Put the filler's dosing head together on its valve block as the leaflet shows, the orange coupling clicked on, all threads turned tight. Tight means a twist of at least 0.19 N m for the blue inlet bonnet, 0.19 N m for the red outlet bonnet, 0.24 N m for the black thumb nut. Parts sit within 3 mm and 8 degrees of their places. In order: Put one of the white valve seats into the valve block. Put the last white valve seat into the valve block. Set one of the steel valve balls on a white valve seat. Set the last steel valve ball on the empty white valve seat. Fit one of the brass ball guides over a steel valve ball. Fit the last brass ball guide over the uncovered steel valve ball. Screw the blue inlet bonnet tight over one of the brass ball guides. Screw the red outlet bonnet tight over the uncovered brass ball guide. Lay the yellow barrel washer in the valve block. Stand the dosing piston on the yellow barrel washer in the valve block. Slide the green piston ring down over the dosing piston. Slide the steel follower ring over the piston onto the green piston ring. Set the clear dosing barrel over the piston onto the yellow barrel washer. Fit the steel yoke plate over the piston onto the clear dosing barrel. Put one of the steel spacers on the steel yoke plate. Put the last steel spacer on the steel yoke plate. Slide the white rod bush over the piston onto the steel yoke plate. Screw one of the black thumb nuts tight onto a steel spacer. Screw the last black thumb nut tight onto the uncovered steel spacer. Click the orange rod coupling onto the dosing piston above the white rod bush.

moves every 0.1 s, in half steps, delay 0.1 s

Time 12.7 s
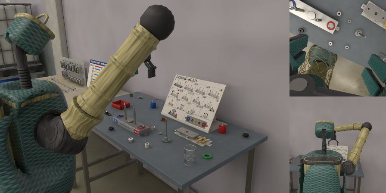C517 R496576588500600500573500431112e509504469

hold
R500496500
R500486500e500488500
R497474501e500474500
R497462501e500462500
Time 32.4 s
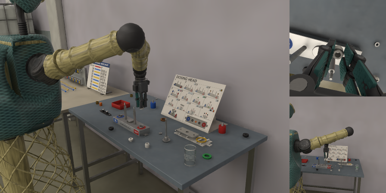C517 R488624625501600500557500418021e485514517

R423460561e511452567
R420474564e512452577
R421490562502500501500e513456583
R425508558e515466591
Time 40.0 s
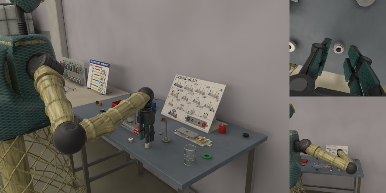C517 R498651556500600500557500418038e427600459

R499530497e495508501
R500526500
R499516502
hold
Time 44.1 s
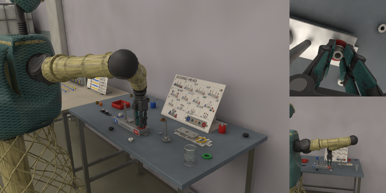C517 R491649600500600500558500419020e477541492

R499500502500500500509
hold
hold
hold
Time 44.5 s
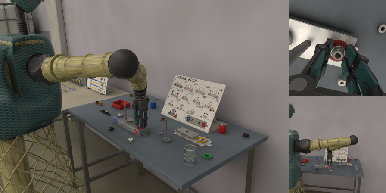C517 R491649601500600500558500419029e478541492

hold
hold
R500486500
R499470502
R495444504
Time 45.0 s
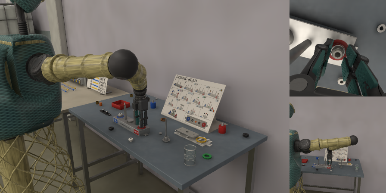C517 R491646601500600500558500419029e476542491

R494422506
R494408510e484504481
R492406514
R491420515
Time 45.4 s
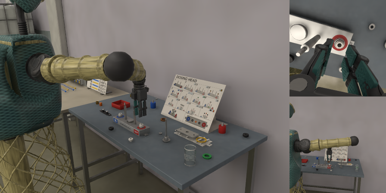C517 R490628602501600500558500419029e473542486

R489438519
R480464533
R470484550
R458496570
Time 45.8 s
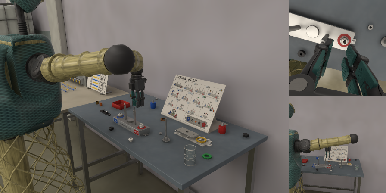C517 R486619607500600500558500419029e474536489

R447498585e546412605
R442500593e547422615
R442500593e543432622
R442500593e538440628
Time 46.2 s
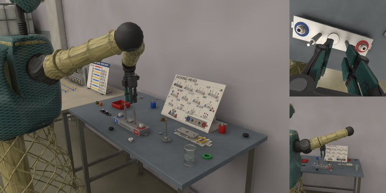C517 R473619627500600499558499419029e486514518

R442504593e532450629
R442510593503502499500e528460629
R444516593e524472631
R445528591e522484634
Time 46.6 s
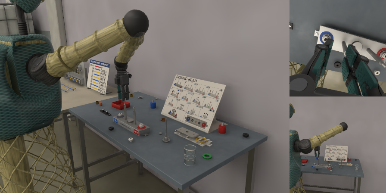C517 R462621644501600499558499418029e490505540

R447538587e517496634
R448546586e513504634
R448550583e509516632
R448552583e504520629
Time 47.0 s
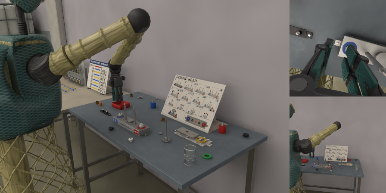C517 R449631665500600499558499418029e494504578

R450552582e499530626
R451552581e494532618
R455548575e491532609
R463542562e490530587
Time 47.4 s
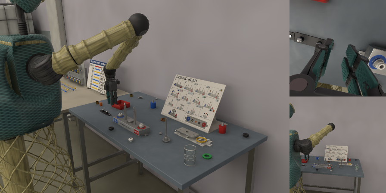C517 R438642681500600499558499418029e492510604

R471534548e491528565
R483528527e495522539
R494520510e499514518
R501512503e501510505
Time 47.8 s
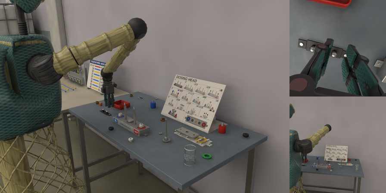C517 R433648688500600500558500418029e491515614

Re502504501
hold
hold
R496506500
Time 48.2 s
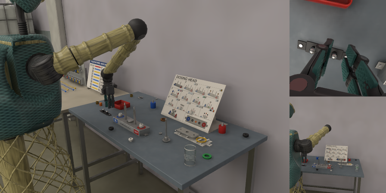C517 R433649688500600500558500418029e491515614

R494514499
R492526498e502520513
R493534500e501524517
R496532500e499522518
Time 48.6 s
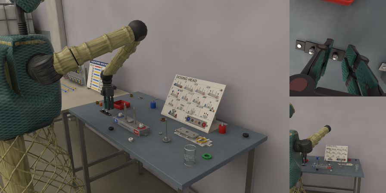C517 R432654688500600500558500418029e491519617

R498522499e500514512
Re500506504
R498502499
hold
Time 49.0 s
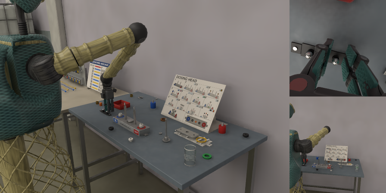C517 R432657688500600500558500418029e491520618

R500500500500500500483
hold
hold
hold
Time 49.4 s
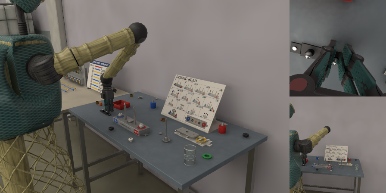C517 R432657688500600500558500418015e491520618

hold
R499498502500500500497
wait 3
R498488499
R499474497e501486487
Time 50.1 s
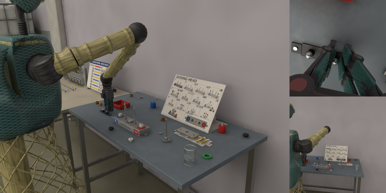C517 R432657688500600500558500418015e491519618

R505464491e501478475
R514462480e504474463
R529456459e509470435
R542448441e512462407
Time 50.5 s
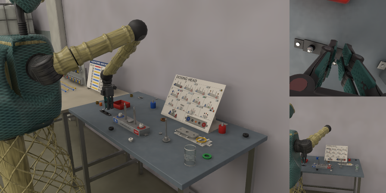C517 R433650686500600500558500418015e491516613

R548444428e510462390
R551440423e508464379
R554438423e503468371
R555440424e498474368
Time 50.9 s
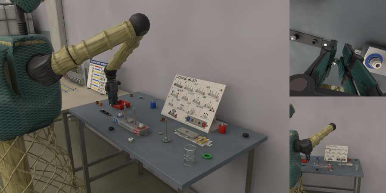C517 R443638672500600501558501418015e494508590

R554440423e491480368
R554440423e487486363
R556446419e481496365
R559456417e478508366
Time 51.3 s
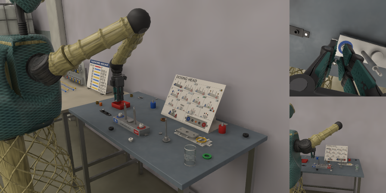C517 R456625655500600501558501418015e493503560

R562468413e476522366
R564480410e472534369
R564490410497500501500e471546370
R564498410e468556375
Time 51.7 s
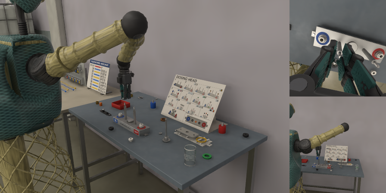C517 R471618634500600501558501418015e487511522

R566500409e464564382
R564504410498498499500
R557518417
R551536428
